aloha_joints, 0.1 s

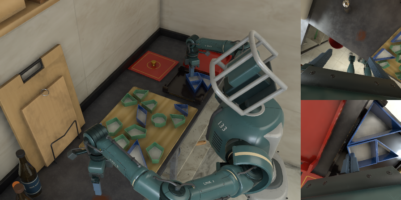R joints 108 105 -119 72 -87 82 126, 229 -683 32, -3 9 -100, -37 92 9, 2. L joints 116 40 -103 79 108 -97 38, 523 246 271, 0 0 -100, 0 -100 0, 110. Torso joints 318. Base. Camera 268 979 1301, 9 -74 -66, -99 -12 0
[2.017, 0.702, -1.802, 1.385, 1.891, -1.694, 0.664, 1.00, 1.881, 1.824, -2.080, 1.265, -1.525, 1.423, 2.207, 0.02, 0.318, 0.000, 0.000, 0.000]

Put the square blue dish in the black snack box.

[2.016, 0.702, -1.802, 1.385, 1.890, -1.694, 0.664, 1.00, 1.879, 1.820, -2.087, 1.261, -1.519, 1.414, 2.205, 0.00, 0.318, 0.000, 0.000, 0.000]
